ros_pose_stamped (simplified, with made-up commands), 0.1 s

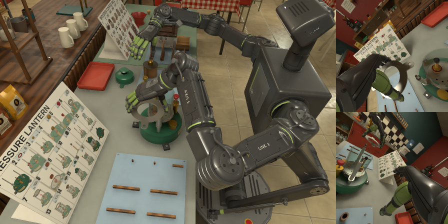R 563 -192 251, 15 35 -92, 36 85 39, 96, tips 15 -19 119, 21 112 120, 4 113 122, -13 114 118, -28 111 98. L 503 136 254, 2 1 -100, -100 1 -2, 96, tips 15 16 121, 20 -108 123, 4 -110 124, -13 -106 121, -28 -102 103. Base. Camera 411 702 808, 3 -71 -71, -99 -9 5
right_pose: {position: {x: 0.5626, y: -0.1917, z: 0.2512}, orientation: {x: 0.196, y: 0.961, z: 0.192, w: 0.041}}
right_gripper: {position: 0.0960}
right_thumb: {thumb_x: 0.0150, thumb_y: -0.0193, thumb_z: 0.1190}
right_index: {index_x: 0.0209, index_y: 0.1124, index_z: 0.1202}
right_middle: {middle_x: 0.0039, middle_y: 0.1127, middle_z: 0.1216}
right_ring: {ring_x: -0.0130, ring_y: 0.1137, ring_z: 0.1177}
right_little: {little_x: -0.0284, little_y: 0.1110, little_z: 0.0975}
left_pose: {position: {x: 0.5025, y: 0.1363, z: 0.2541}, orientation: {x: -0.705, y: 0.709, z: -0.004, w: 0.010}}
left_gripper: {position: 0.0960}
left_thumb: {thumb_x: 0.0149, thumb_y: 0.0162, thumb_z: 0.1213}
left_index: {index_x: 0.0205, index_y: -0.1080, index_z: 0.1229}
left_middle: {middle_x: 0.0042, middle_y: -0.1098, middle_z: 0.1238}
left_ring: {ring_x: -0.0127, ring_y: -0.1064, ring_z: 0.1208}
left_little: {little_x: -0.0278, little_y: -0.1019, little_z: 0.1035}
base: {forward: 0.0000, left: 0.0000, turn_left: 0.000}

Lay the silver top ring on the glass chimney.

right_pose: {position: {x: 0.5626, y: -0.1920, z: 0.2513}, orientation: {x: 0.196, y: 0.961, z: 0.192, w: 0.041}}
right_thumb: {thumb_x: 0.0149, thumb_y: -0.0204, thumb_z: 0.1184}
right_index: {index_x: 0.0209, index_y: 0.1119, index_z: 0.1201}
left_pose: {position: {x: 0.4947, y: 0.1001, z: 0.2631}, orientation: {x: -0.702, y: 0.712, z: -0.004, w: 0.009}}
left_gripper: {position: 0.0950}
left_thumb: {thumb_x: 0.0131, thumb_y: 0.0118, thumb_z: 0.1224}
left_index: {index_x: 0.0209, index_y: -0.1040, index_z: 0.1247}
left_middle: {middle_x: 0.0042, middle_y: -0.1070, middle_z: 0.1244}
left_ring: {ring_x: -0.0121, ring_y: -0.1023, ring_z: 0.1217}
left_little: {little_x: -0.0277, little_y: -0.1018, little_z: 0.1039}
base: {forward: 0.0001, left: 0.0000, turn_left: 0.000}
